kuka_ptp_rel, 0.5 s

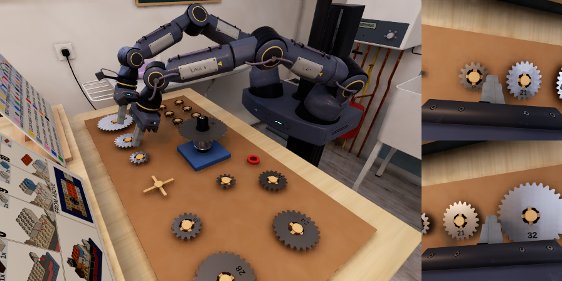R joints 8 60 17 51 -33 50 13, 734 -203 62, 39 13 -91, 0 -99 -14, 0. L joints -22 76 -5 32 -17 55 27, 734 -38 62, 38 -12 -91, 0 -99 14, 0. Torso joints 508. Base. Camera 879 598 482, -46 -69 -56, -83 56 0

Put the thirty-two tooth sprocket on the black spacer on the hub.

R: PTP_REL {A1 -0.16, A2 0.08, A3 -0.07, A4 -0.11, A5 -0.05, A6 0.06, A7 0.11}
L: PTP_REL {A1 0.13, A2 -0.05, A3 0.06, A4 0.07, A5 0.04, A6 -0.06, A7 -0.12}
L: GRIP(0.3)
SET_base({forward 1.3, left -125.5, turn_left 0.04})
